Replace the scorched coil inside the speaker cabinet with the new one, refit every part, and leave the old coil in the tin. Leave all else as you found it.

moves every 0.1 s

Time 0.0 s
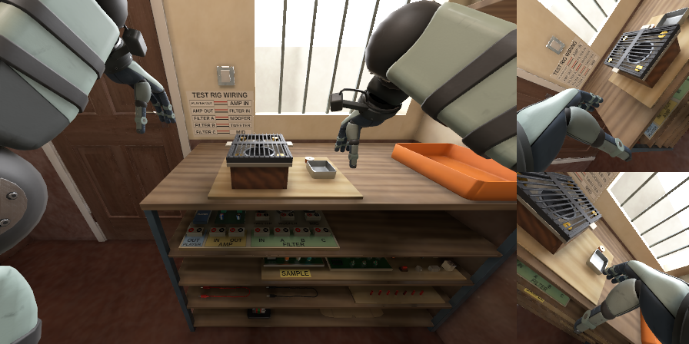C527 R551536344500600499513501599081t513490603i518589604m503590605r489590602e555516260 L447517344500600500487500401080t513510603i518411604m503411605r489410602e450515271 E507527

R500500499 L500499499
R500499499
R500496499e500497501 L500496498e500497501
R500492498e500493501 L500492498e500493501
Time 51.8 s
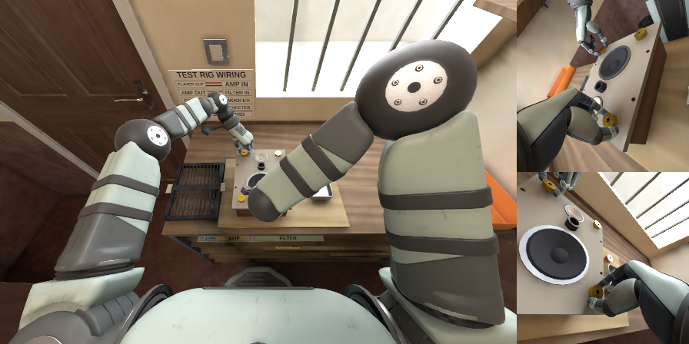C555 R521626314500600500553500585012t513522604i512556606m505536562r492534555e538524291 L488625362500600500413500548012t513479604i512444606m506464562r491466555e445560310 E500555

R500500498500493500500t501510498i502491497m500500498r500500498 L500499499500493500500t501490498i502511497m500500498r500500498
R500500498500486501500t501515496i502487496m500500497 L500499499500486501500t501486496i502514496m500500497
R500499499500476500500i502487496r500500497 L500499498500476501500m500500497r500500497
R500499499500467500500i502486496m500500497 L499499498501467500500i502514496m500500497
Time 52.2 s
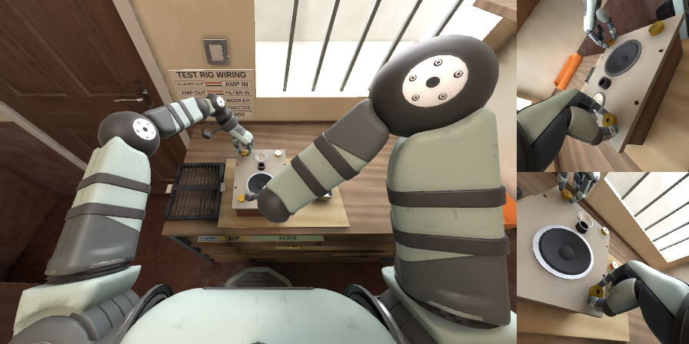C555 R521626313500600500534500594010t513524604i513556605m505536560r492534553e543523291 L488625362500600499404500529010t512477604i513445605m506464560r491466553e441554308 E500555

R501499499501461500500r500500498e553505509 L500499499501461500500m500500497r500500498e476473489
R501499499501459501500m500500497r500500498 L500499499500458500500t502487497r500500498
R501499499501461500500r500500498 L500499499500461501500m500500497r500500498
R501499499501463500500 L500499499501464501500
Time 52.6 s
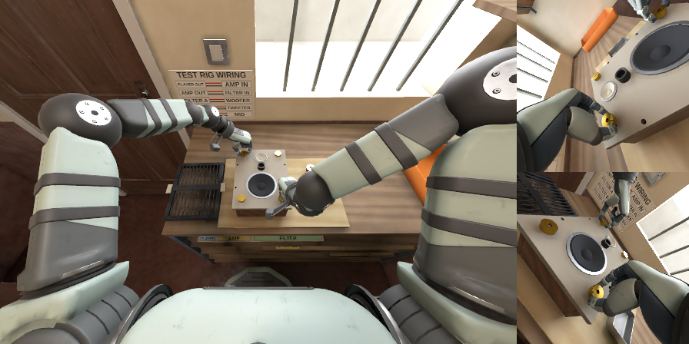C555 R521626313500600500477500597010t513524604i513555605m505536556r492534550e569527293 L488626362500600499404500471010t512477604i513445605m506464556r491466550e432543303 E500555

R501499499500464500500m500500498r500500498 L499499499501465501500t503487497m500500497r500499498
R501499499500464499500e567537486 L499500499500464500500
R501499499501462499500 L499500499500463500500
R500500499500459500500m500501498r500501499 L500499499501460501500m500499499r500499498
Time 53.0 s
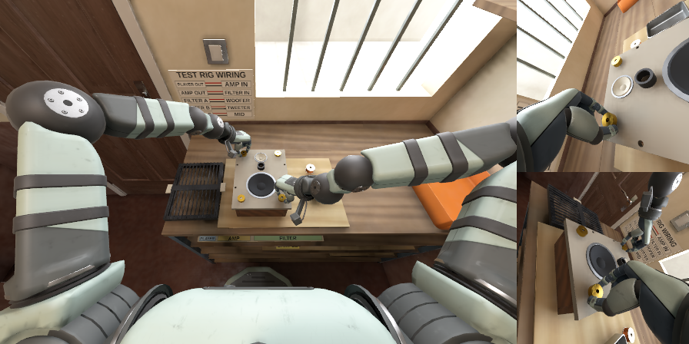C555 R520626313500600500431500572010t514524604i513556605m505536555r492534549e596541288 L488625362500600499432500427010t513477604i513445605m506464553r491465549e431537300 E500555

R500500498500453500500 L500500498501454501500
R501499498500449500500 L500499498500450500500e535497504
R501500498500448500500 L500499499500449500500
R500500498500448499500t499511497r500501499 L500500499500449501500
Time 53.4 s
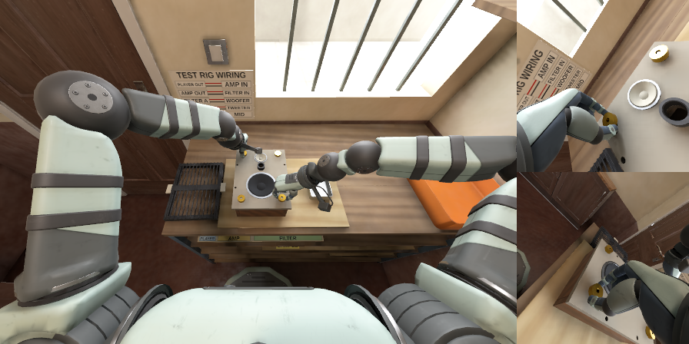C555 R520626313500600500400500510010t514525604i513557606m505537553r492535548e601546286 L488626362500600499496499400010t513477604i513445605m506463553r491465547e445535301 E500555

R500500498500449499500e471494521 L500499498501449501500
R500500498500448499500 L500499498501449500500
R500500497500448499500 L500499499500449500500
R499500497500460499500 L500499498500460500500
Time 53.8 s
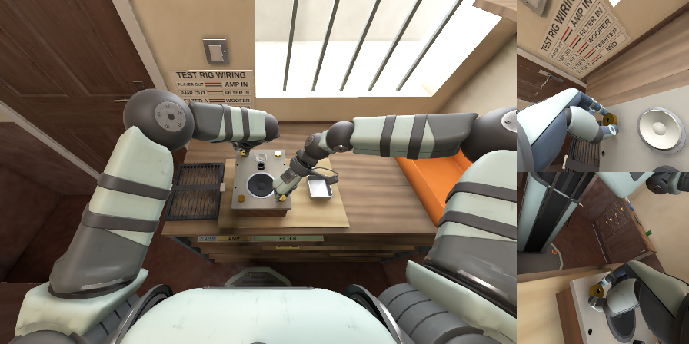C555 R520626313499600501420500439010t512525604i513556605m505537553r492536547e587542295 L487626362500600500565500424010t513477604i513446605m506463553r491465547e467543302 E500555

R499499498499480499500 L501499497501479500500
R500499498
R500500497500499499500
hold
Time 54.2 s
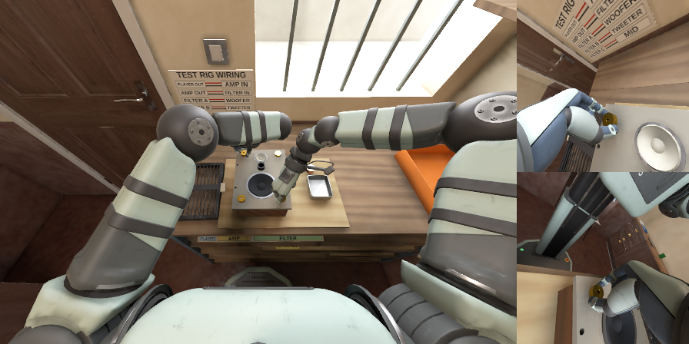C555 R520626313500600500432500426010t512524604i513556605m505537553r492536547e581540296 L488626362500600501578500437010t513477604i513445606m506463553r491465547e473547301 E500555

Rt501506498i501493498 L500499498499502500500t501494498i501508498
R500500498500502500500t500501500i500501500 L500499498499503500500t499500500i500501500
R500500498500513500500t501500500 L500499499500513500500t500501500i500499500
R501500499500531500500t501500500i500501500 L500500500500531500500t500501500
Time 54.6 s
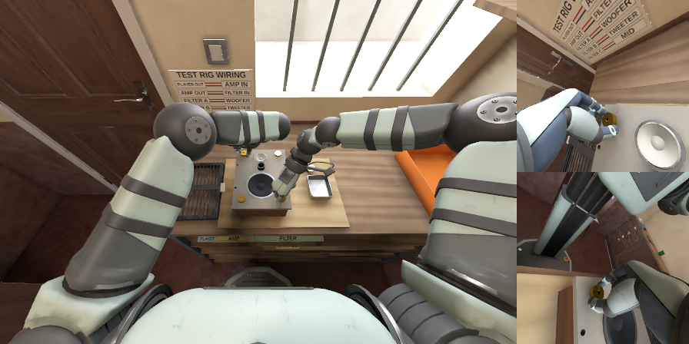C555 R520626313500600500427500432012t512523604i513557605m505537553r492536547e583540296 L488626362499600500572500431012t513478605i513443606m506463553r491465547e471545301 E500555

R500499499500544500500t500499500i500501500e543517483 L499499499499544499500t500501500
R499498499500549500500t500499500i500501500 L499499498499549499500i500499500
R499499500500550500500t500498500i500501500 L498500499500550499500t499503500i500498500
R499499501500551500500 L498500499500550499500t500502500i501498500
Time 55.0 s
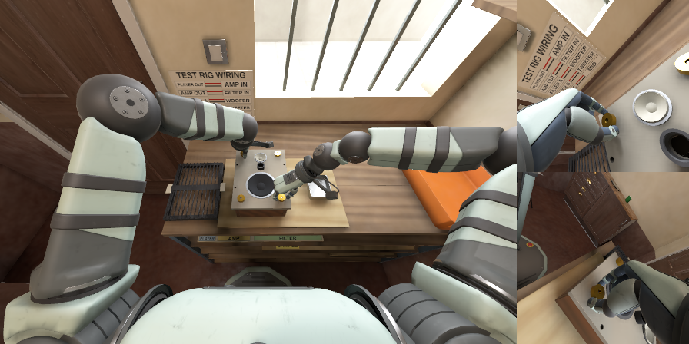C555 R520626313500600500400500493014t512522604i513560606m505537553r492536547e599546288 L488626362499600500512500401014t513479604i513442606m506463553r491465547e450535301 E500555

R499499500500551500500 L498500499499550499500
R499499500500551500500e500496498 L499500500499551499500i500499500m500501504r500501503
R499499500500548500500i500499500 L499500500500549499500m500501506r500501504
R499499500500543501500 L499500500500543499500i499500499m500501506r500501505
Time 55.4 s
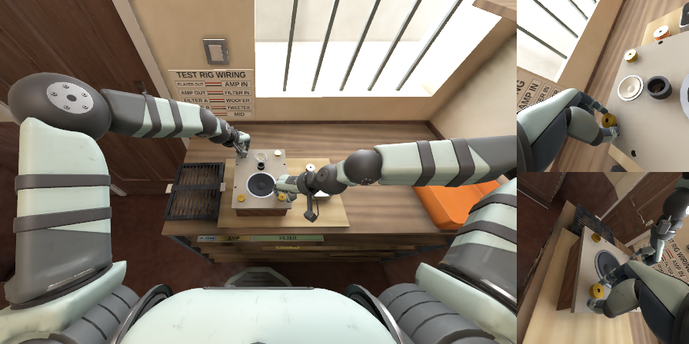C555 R520626313501600500421501562015t512521604i513560606m505537553r492536547e600544287 L488625362500600500443499418016t513480604i513440606m506464556r491465549e434536300 E500555

R499499500500539501500 L499499500500540499500m499500505r500501505
R499500499500537500500m500499502r500499502 L499499499500538499500m499500504r500501504
R498499499500536500500t500499500m500499504r500499503 L499499498500536500500m500500502r500500503
R498499498500536500500m500500505r500499504 L499499499500535500500m500499501
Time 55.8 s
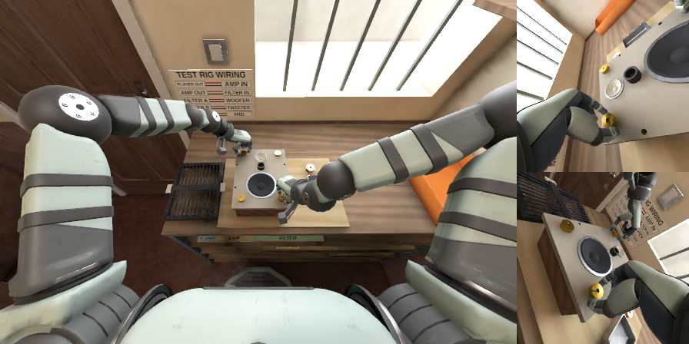C555 R521626313501600500465500594015t512521604i513559606m505537555r492535549e577530293 L488625362500600500408500461016t513481604i512440605m505464561r492466555e432541302 E500555

R498499498500539501500m500500505r500499505e423479503 L500500499500537500500m500499501
R499499499500541501500m500500502r500499505 L501500498500540500500
R500500500499545500500m500500502 L502499498499544499500
R501500499499548500500m500500502 L501499498499548500500
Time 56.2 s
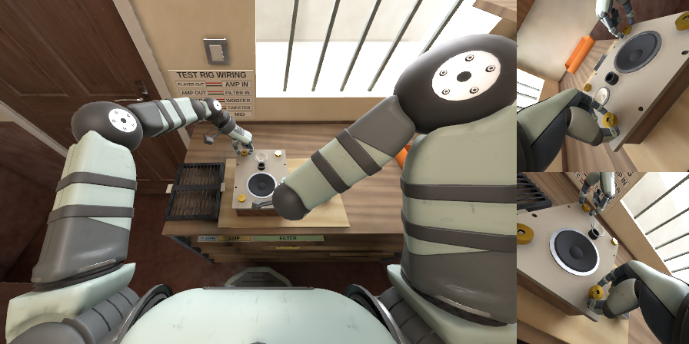C555 R521626314500600500524500597015t512520604i513559606m505536559r492534554e547524292 L488625362500600500402500519016t513481604i512440605m505463562r491466555e439551308 E500555

R501500499500539500500r500500501 L500499497500538500500
R500500499501520500500m500500502 L501499497500519500500
Rm500500502
hold
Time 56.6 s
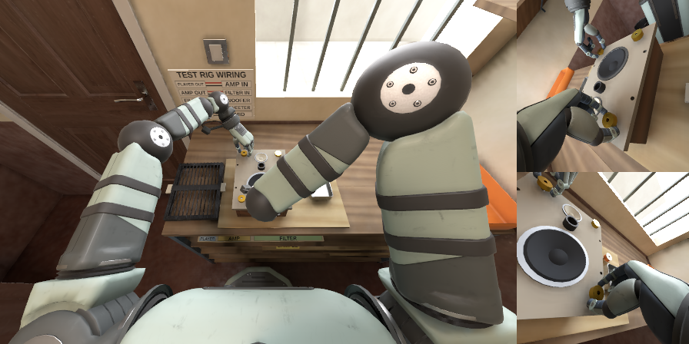C555 R521626314500600500557499583015t512520604i513559606m505536561r492534555e537524290 L488625362500600500415500552016t513481604i512440605m505463562r491466555e446561310 E500555

hold
hold
R501500499500499500500t501501501i500497500 L500499499500498500500t500498500
R501499499500497501500t501504501i500494500 L500499499500497500500t500495500i500504500
